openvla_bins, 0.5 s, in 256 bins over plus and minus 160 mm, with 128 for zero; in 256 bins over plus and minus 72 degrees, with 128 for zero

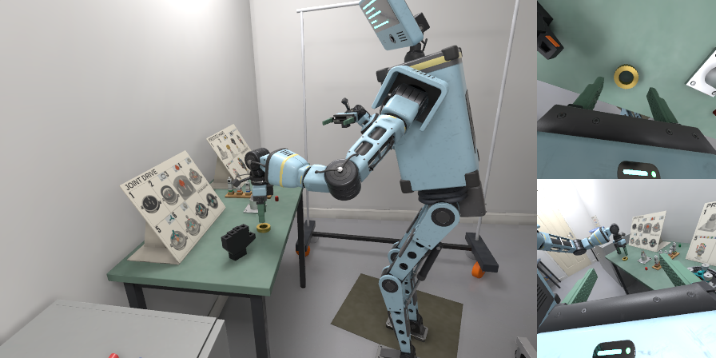R 323 -274 1504, -70 34 -62, -69 -12 71, 110. L -22 128 1130, 7 95 32, 4 -32 95, 76. Base. Camera 1354, -7 -94 -33

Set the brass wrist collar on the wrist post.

128 128 128 128 128 128 255 131 160 139 128 127 128 176 128 128 128
